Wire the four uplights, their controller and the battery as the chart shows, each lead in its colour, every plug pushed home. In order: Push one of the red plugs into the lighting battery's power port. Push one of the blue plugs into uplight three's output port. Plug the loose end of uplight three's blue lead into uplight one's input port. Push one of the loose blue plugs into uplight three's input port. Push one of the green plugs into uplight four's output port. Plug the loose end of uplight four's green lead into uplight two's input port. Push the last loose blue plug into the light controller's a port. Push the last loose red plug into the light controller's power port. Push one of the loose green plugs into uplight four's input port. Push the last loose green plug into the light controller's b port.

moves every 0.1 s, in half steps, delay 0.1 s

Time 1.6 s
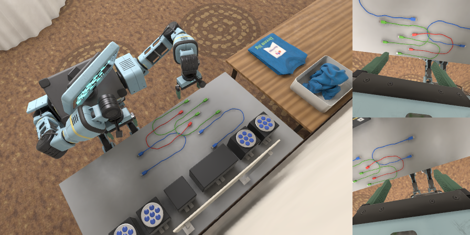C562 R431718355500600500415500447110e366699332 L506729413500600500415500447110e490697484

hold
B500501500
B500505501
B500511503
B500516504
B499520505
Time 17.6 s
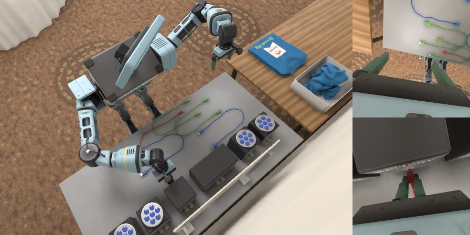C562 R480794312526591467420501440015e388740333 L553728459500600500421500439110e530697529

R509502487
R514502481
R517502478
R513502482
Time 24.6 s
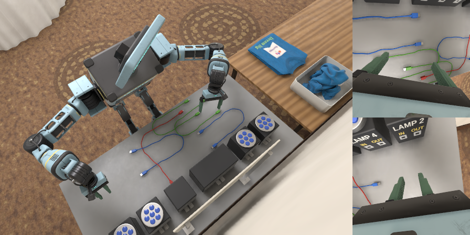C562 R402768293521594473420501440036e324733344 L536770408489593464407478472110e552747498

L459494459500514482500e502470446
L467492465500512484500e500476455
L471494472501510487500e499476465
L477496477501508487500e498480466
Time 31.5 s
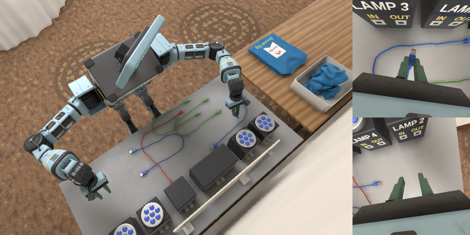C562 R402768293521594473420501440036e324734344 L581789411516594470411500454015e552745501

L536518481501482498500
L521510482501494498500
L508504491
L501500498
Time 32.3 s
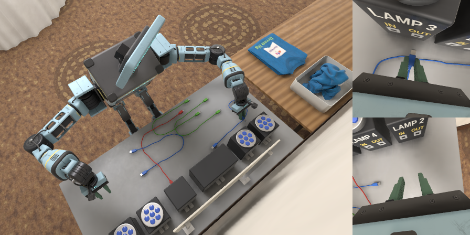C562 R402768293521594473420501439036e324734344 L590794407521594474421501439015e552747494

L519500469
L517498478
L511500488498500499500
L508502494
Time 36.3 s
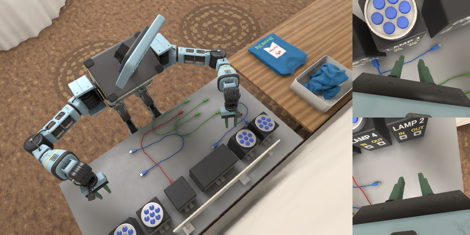C562 R402768293521594473420501440036e324734344 L565778384510591460400509496036e552744481

L436522446494540495500e494510465
L443530450494540495500
L450538456493542496500
L465540470494534498500
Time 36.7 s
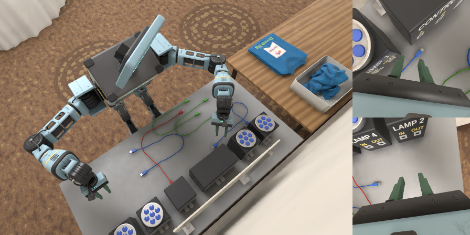C562 R402768293521594473420501440036e324734344 L551783372500589455405514527036e550747473

L482536484494522498500
L492526493
L498512499500502500500
hold
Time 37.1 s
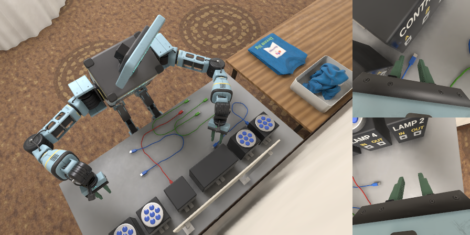C562 R402768293521594473420501439036e324734344 L546791368493587452411517543036e549751470

hold
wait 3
L501500498
hold
hold
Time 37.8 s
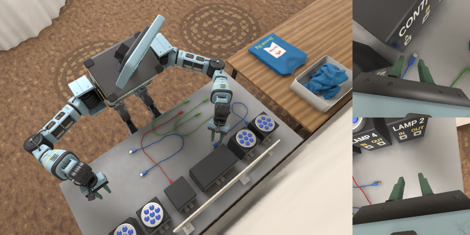C562 R402768293521594473420501439036e324734344 L547791368493588452412517544036e549751470

hold
L500516500500502500495
L499534502
L499544502500502500500
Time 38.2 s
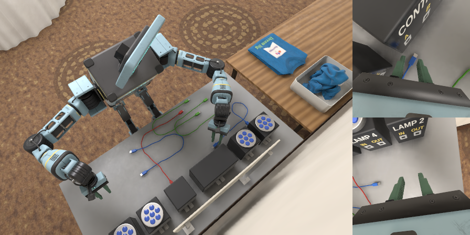C562 R402768293521594473420501440036e324734344 L547793367493588453412517544031e549752470

L500544500
L500536500
L500526500e500504500
L500512500
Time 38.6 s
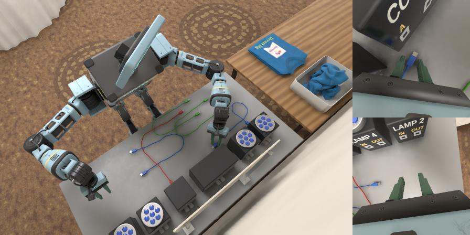C562 R402768293521594473420501439036e324734344 L546802367492588453412517545031e548756470

hold
hold
L500500500501500498469
hold
hold
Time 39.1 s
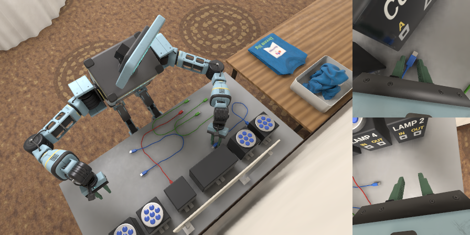C562 R402768293521594473420501439036e324734344 L546803368493588453412517545029e548756470

hold
hold
hold
L500494500500498500500
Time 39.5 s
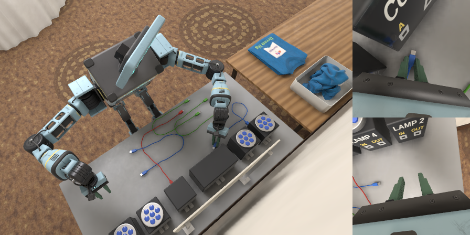C562 R402768293521594473420501439036e324734344 L546803368493588453412517545015e548756470

L502476501500494503500
L505458507500484503500
L507450514502472504500
L510450519503464505500
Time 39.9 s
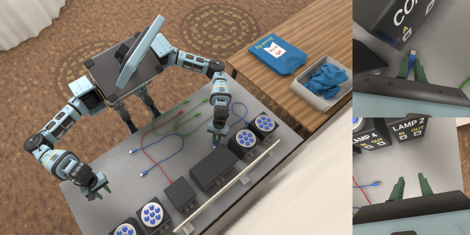C562 R402768293521594473420501439036e324734344 L547798368495588453410516539015e549754471

L517452529502460507500
L522458538502460507500
L526466547502460507500
L529474549500460506500e508478542
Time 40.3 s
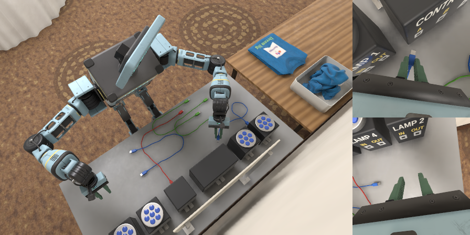C562 R402768293522594473420501439036e324734344 L550787375505589454401511511015e551749476

L532484552500460506500e506486542
L534496552500460506500e504494541
L537506551499460507500
L536516547499462507500
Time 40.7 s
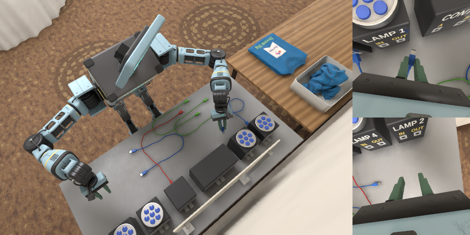C562 R402768293522594473420501439036e324734344 L557783386515589457402507480015e552746485

L538522541499462504500
L536530529499460504500
L535534512498460506500
L531530495499468504500
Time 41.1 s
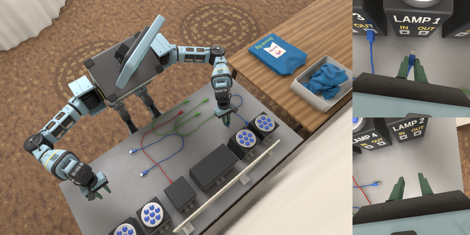C562 R402768293522594473420501439036e324734344 L565788395524589462413502452015e552748492

L524518481499484502500
L517508480
hold
L501500498
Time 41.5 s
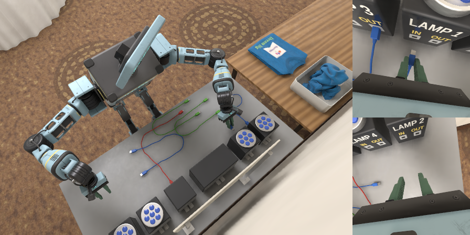C562 R402768293521594473420501440036e324734344 L571793392527589465421500439015e552750488

hold
hold
L512502486500498500500
L523502477
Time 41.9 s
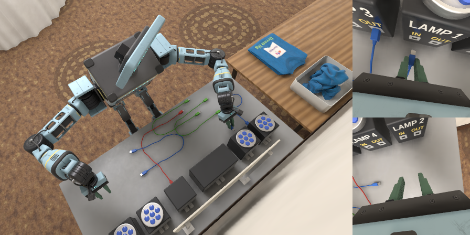C562 R402768293521594473420501439036e324734344 L572793392527589464421500439015e552750488

L521500476
L517500480e499494480
L512500486
L508502491
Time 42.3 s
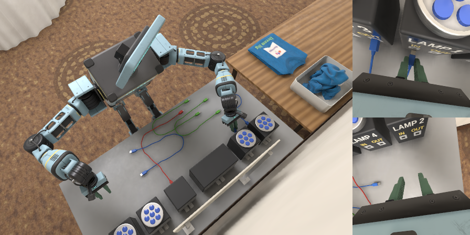C562 R402768293521594473420501439036e324734344 L576793387528589465421500439015e551750483

L505504494
L505504494
L507504492
L510504485
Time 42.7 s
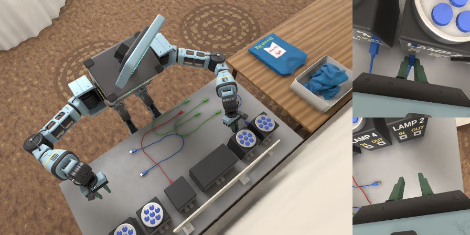C562 R402768293522594473420501439036e324734344 L577793386528589465421500439015e551750481

L518504476
L522504472
L520504477
hold
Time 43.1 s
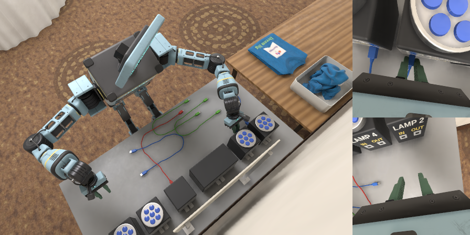C562 R402767293522594473420501439036e324734344 L578793384526591467421500439015e551750477

hold
L508504494
L502504501
L500504503
